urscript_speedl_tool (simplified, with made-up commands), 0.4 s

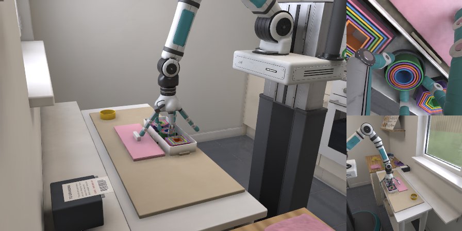R -11 450 1081, 1 100 0, -23 0 97, 63, tips 0 -39 147, 107 -34 135, 24 32 147, -23 32 148, -109 -35 133. Base. Camera 496, 1 34 94, 100 -2 0

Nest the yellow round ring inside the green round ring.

speedl(in_tool([0.000, 0.000, 0.000, 0.00, 0.00, 0.00]), a=5)
rq_move(140)
set_thumb([0.000, -0.011, 0.000])
set_index([0.003, -0.002, -0.004])
set_middle([0.004, 0.007, 0.000])
set_ring([-0.004, 0.007, 0.000])
set_little([-0.002, -0.001, -0.002])
set_base([0.000, 0.000, 0.000])
